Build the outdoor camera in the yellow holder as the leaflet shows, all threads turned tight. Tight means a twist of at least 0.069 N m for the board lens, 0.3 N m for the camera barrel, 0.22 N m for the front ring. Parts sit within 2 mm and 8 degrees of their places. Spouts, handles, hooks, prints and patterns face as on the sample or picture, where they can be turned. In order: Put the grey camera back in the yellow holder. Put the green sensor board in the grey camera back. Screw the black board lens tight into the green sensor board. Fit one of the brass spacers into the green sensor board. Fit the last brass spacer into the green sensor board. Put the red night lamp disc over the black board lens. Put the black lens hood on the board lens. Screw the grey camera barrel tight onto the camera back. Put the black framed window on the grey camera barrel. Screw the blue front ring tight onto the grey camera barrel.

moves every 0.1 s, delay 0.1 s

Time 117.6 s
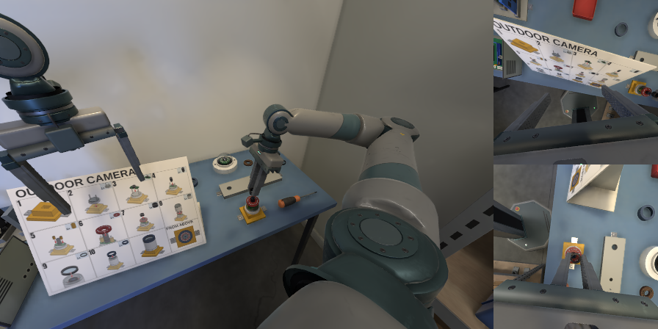C537 R505611353477597491461499592025e605558357 L422570314500600500572500570128e373516245

R500504497
hold
hold
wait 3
R500500499
hold
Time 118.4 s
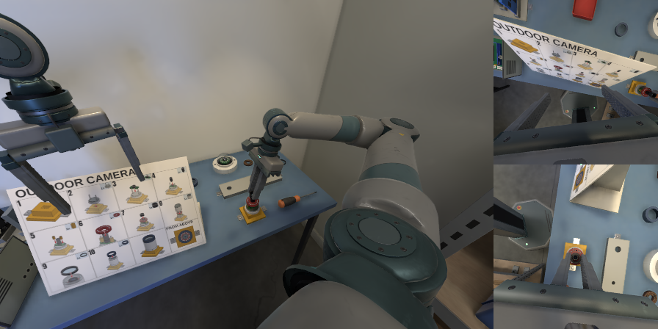C537 R505613352477597490459500591025e605558357 L422570314500600500572500570128e373516245

hold
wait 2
R500501499
R500503499
R500505499
R500506498
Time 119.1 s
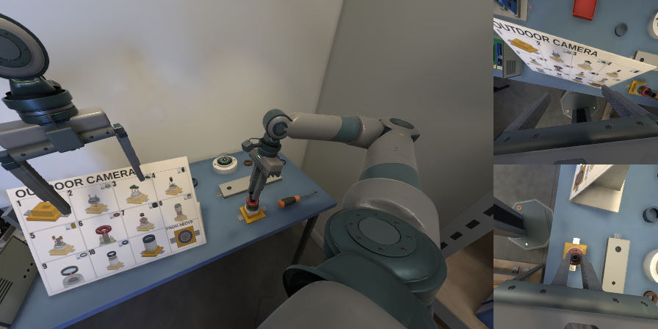C537 R505614352477597490459500591025e605558357 L422570314500600500572500570128e373516245

R500506498
R500506498
R500507499
R500507499
R500507499
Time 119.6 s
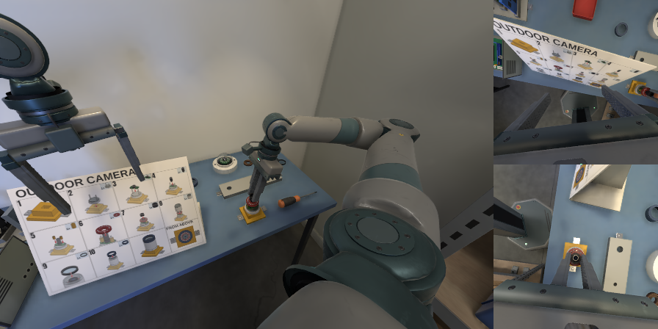C537 R505616352477597490459500591025e605559357 L422570314500600500572500570128e373516245

R500507499
R500507499
R500507499
hold
R500499499
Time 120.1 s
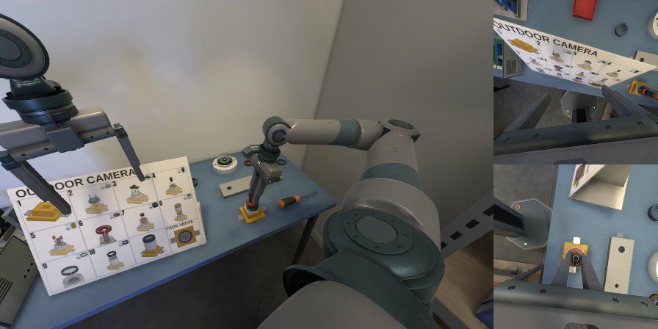C537 R505619352477597490459500591025e606559356 L422570314500600500572500570128e373516245

hold
hold
hold
hold
hold
R500499498500500500512
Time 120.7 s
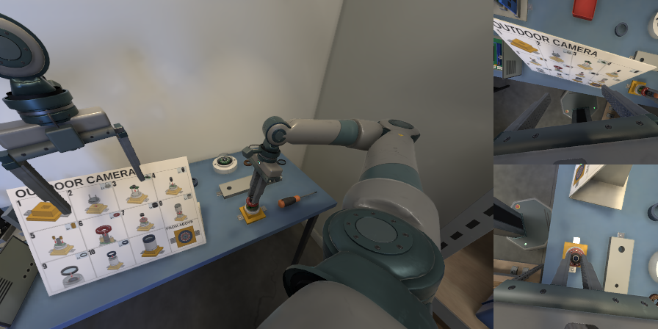C537 R505619352477597490459500591025e606559356 L422570314500600500572500570128e373516245

hold
hold
hold
R500493498
R500487500
R503480511501499499500
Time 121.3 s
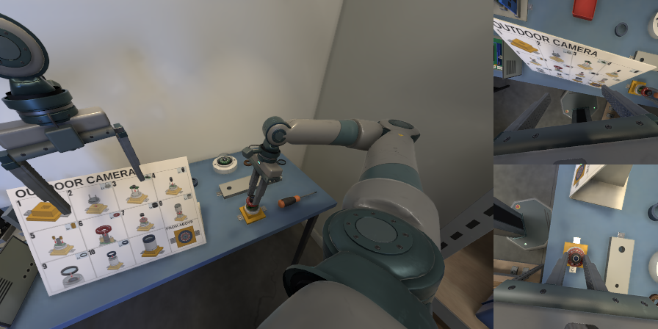C537 R506618352477597490459500591037e606559356 L422570314500600500572500570128e373516245

R506478524501497498500
R511482540502495497500
R514489552502493497500
R517494560503492497500
R518497563503492496500
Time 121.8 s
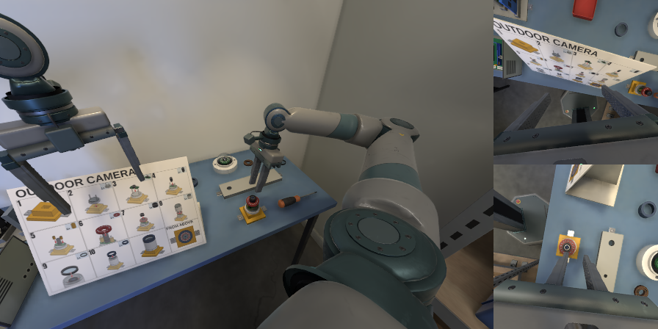C537 R509611365480598490454500589037e605558357 L422570314500600500572500570128e373516245

R518499564504492496500
R518499564504493496500
R518500564504493496500
R518500564504493496537
R519500564504492496500
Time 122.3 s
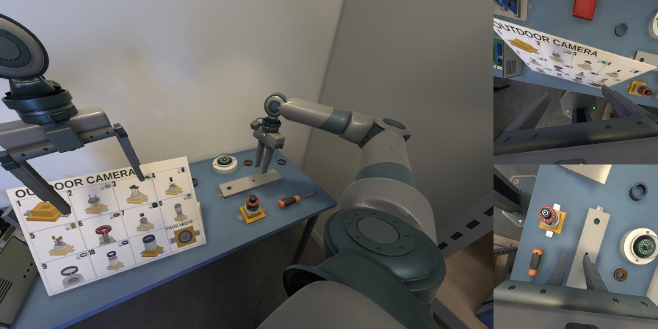C537 R516611392486599492444499583037e600560360 L422570314500600500572500570128e373516245

R518499564504492496500e477503515
R518499565504492496500e473502516
R518499565504492496500
R518499565504492496500
R518500564504493496500
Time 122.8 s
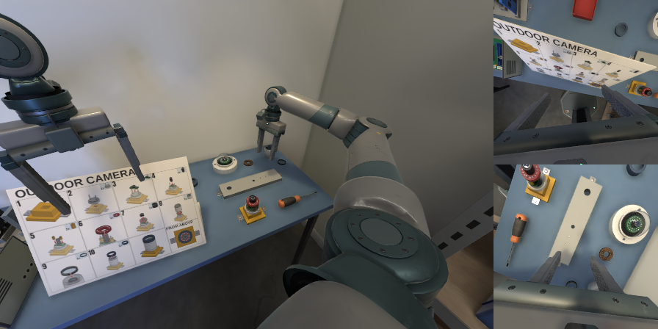C537 R523611418491599494435499576074e590561366 L422570314500600500572500570128e373516244

R518500564504493496500
R518501564504493496500
R518505562504492495500
R516511557504493495500
R513518545504494496500
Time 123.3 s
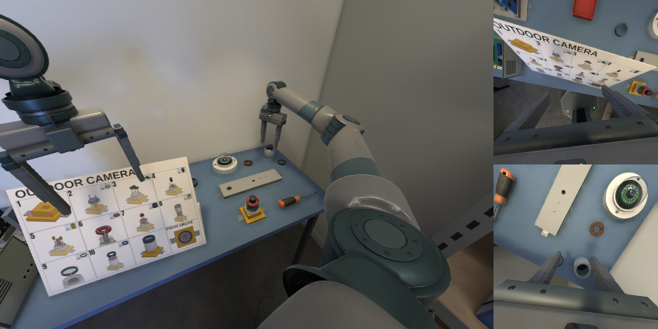C537 R530613444496600496427500569074e571561374 L422571313500600500572500570128e373516244

R509523531504495497500
R506523517504496497500
R503519508
R502511502
hold
